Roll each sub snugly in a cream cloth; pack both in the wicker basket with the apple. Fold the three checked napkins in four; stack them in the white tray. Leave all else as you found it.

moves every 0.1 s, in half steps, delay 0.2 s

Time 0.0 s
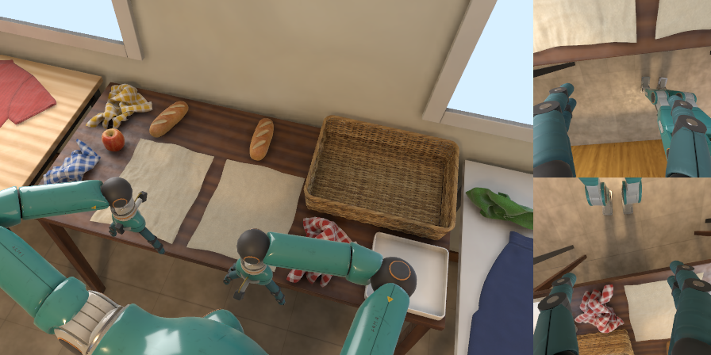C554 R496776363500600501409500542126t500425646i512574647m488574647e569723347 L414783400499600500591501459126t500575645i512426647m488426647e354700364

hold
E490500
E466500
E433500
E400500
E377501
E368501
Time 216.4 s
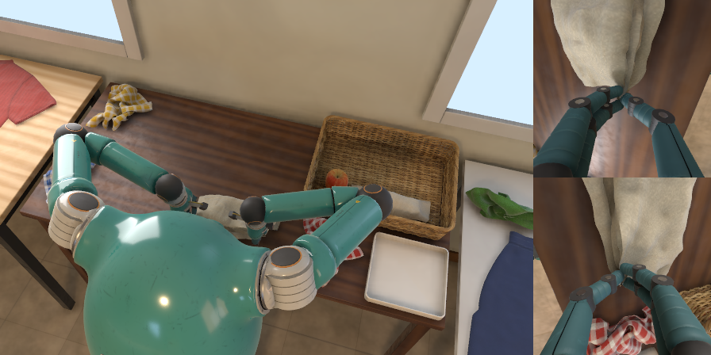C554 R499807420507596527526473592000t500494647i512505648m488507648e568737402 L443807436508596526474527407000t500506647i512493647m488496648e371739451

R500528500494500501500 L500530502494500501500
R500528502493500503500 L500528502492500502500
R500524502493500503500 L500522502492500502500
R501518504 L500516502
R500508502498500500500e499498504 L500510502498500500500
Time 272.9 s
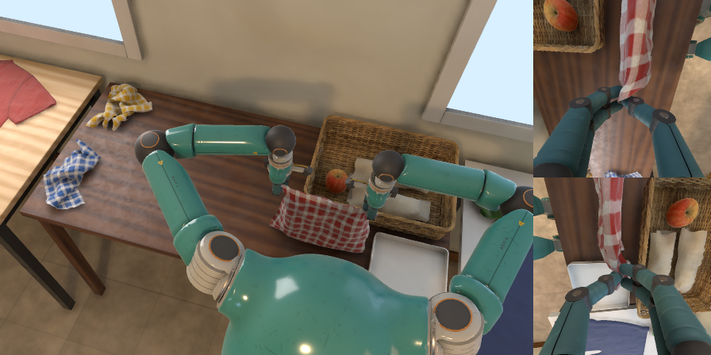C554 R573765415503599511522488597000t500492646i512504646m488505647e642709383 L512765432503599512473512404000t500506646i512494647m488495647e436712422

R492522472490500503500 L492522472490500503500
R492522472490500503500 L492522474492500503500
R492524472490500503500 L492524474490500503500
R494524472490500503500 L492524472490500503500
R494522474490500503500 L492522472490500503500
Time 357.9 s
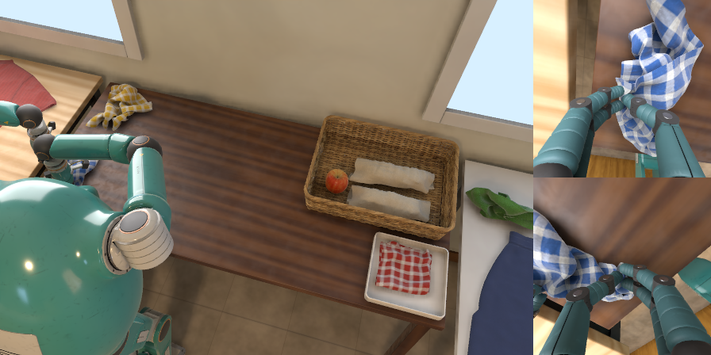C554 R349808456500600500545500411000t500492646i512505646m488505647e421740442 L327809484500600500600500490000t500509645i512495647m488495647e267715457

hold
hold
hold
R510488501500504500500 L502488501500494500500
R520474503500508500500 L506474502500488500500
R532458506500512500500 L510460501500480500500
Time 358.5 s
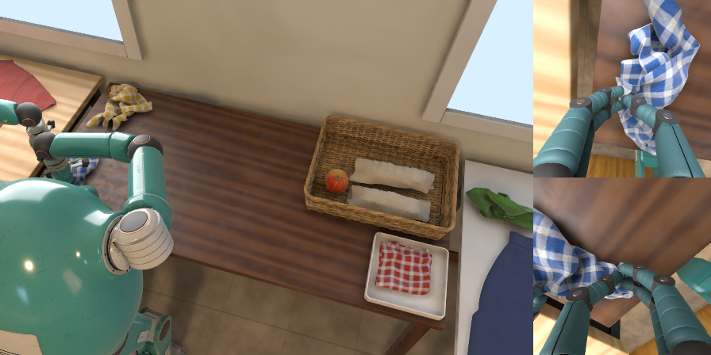C554 R349807456500600500545500410000t500492646i512505646m488505647e422740442 L327807483500600500600500491000t500509645i512495647m488495647e267715457

R538450506500514500500 L513452500500474500500
R544446506500514500500 L515446501500472500500
R544446506498514499500 L516446501498472499500
R546448507498516499500 L519448500498472499500
R546450507500516500500 L519450500500472500500
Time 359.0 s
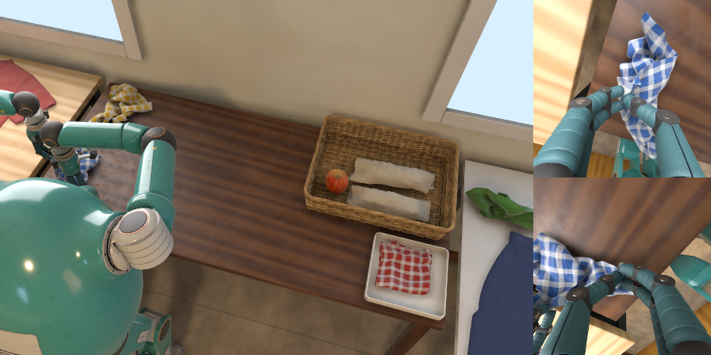C554 R359795457500600501534501406000t500492646i512505646m488505647e431735445 L330795484500600500599500512000t500508645i512495647m488495647e266711456

R547452505503514499500 L522452499502472501500
R549454506503514499500 L522452499503472499500
R551456506504514499500 L524454497503472497500
R553456505504514499500 L527456496505472497500e509480505
R553458505505514497500 L529458495505472497500e512482508
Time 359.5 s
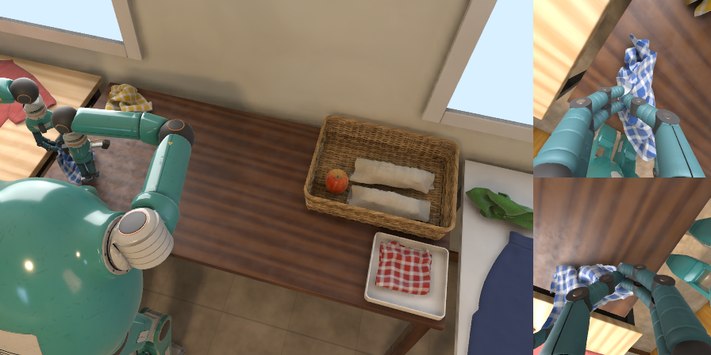C554 R372781459500600502520502402000t500492646i512505646m488505647e444728446 L336781484501600502593498538000t500508645i512495647m488495647e268706457

R553458505507514498500 L531460496506472496500e514486509
R553458505507514498500 L531460496506472496500e514486509
R553458505504514499500 L532458494505472497500
R554460503504514499500 L534458492505474497500
R556462504506514500500 L534462492503474497500
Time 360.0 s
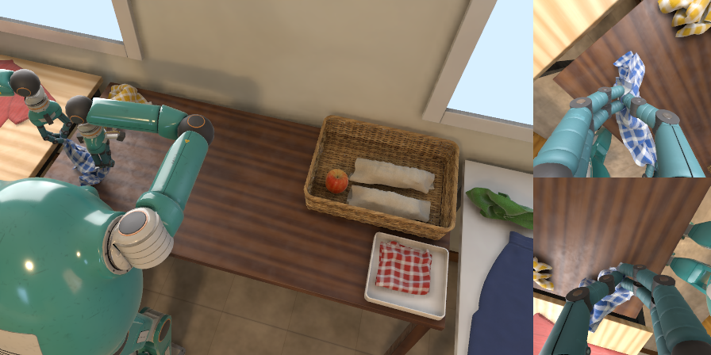C554 R386770460502600508508508401000t500493646i512505646m488505647e457722444 L344770483503600508579493560000t500508645i512495647m488495647e271702458

R556460502507514498500e548468482 L535460495506472496500
R554458501505514497500e547452480 L535458495506472496500
R554458501504514499500e549442474 L534458492506474496500
R554460501506512500500 L534458492504478495500
R555458499506510500500 L539458492504482495500
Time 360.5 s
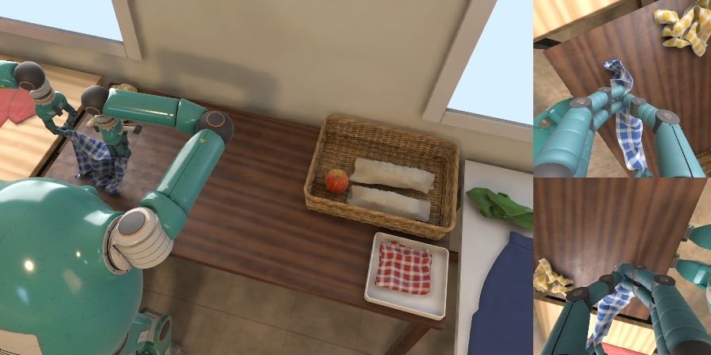C554 R401759461503599514495514401000t500493645i512505646m488505647e470713440 L353759481504599513562487578000t500508645i512495647m488495647e277698462

R555458499506510500500 L539458492506482496500
R555456499507510498500 L539458490506482494500
R556456498507510498500 L539458490506482494500
R554458497506510500500 L541458491506480496500
R556458498506510500500 L543458491506480496500
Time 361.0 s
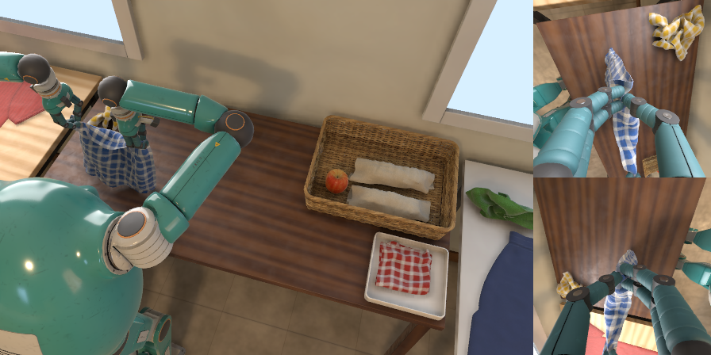C554 R414748461505598519486520403000t500493645i512505646m488505647e483704432 L363748479506598519548481586000t500508645i512495647m488495647e285693466

R556458496506510500500 L544456489504482493500
R554460497506510500500 L542458489504482493500e540470505
R543466498506508500500e531468458 L535466491504486495500
R533476496504506499500e523462461 L525476494503490497500
R517488499e511478480 L511490497
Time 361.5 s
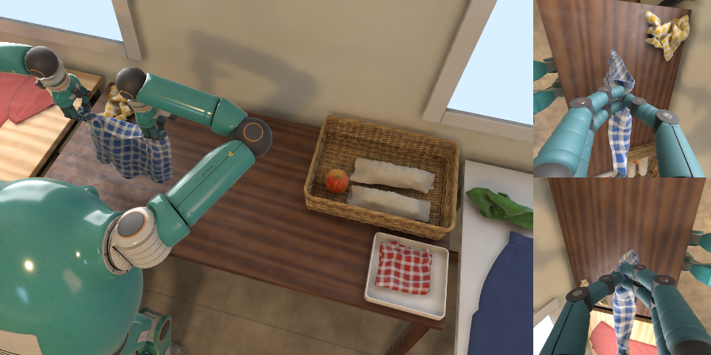C554 R430736460507597525476526406000t500493645i512505646m488505647e494699421 L375736476507596525529474592000t500508645i512495647m488495647e296687469

Re504492493
hold
R500500500 L500500500
hold
E493497
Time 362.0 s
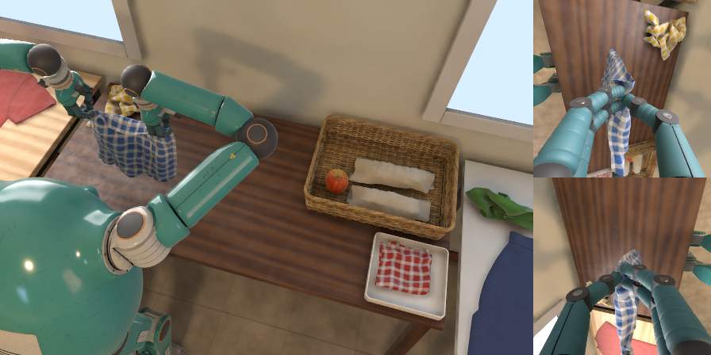C554 R433733460507596527475528407000t500493645i512505646m488505647e497694416 L377734476508596526526473593000t500508645i512495647m488495647e299685470

E471486
E439470
E409455
E392447
E395449
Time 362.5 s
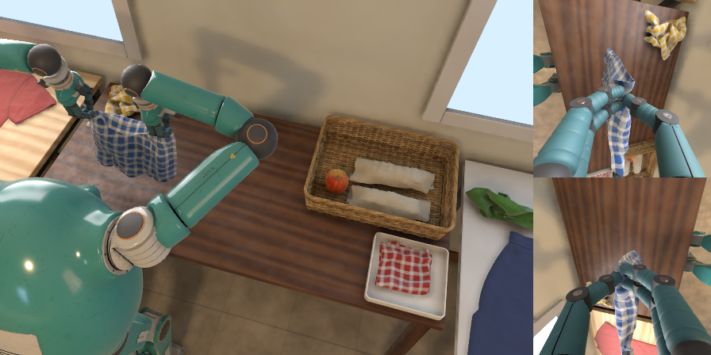C554 R434734460507596527475528407000t500493645i512505646m488505647e497694416 L377734475508596526526473593000t500508645i512495647m488495647e300685470

E418461
hold
hold
hold
hold
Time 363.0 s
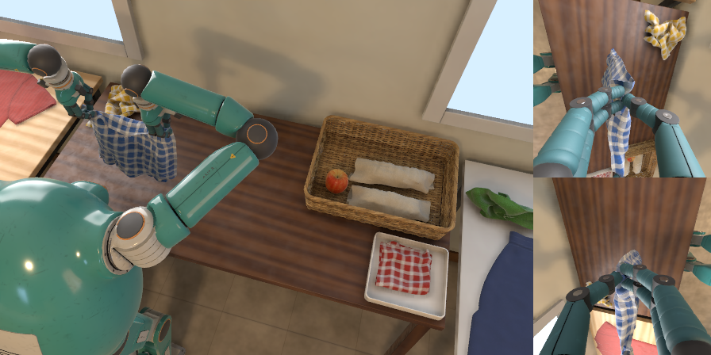C554 R434734460507596527475528407000t500493645i512505646m488505647e497694416 L377734475508596526526473593000t500508645i512495647m488495647e300685470

hold
hold
hold
hold
hold
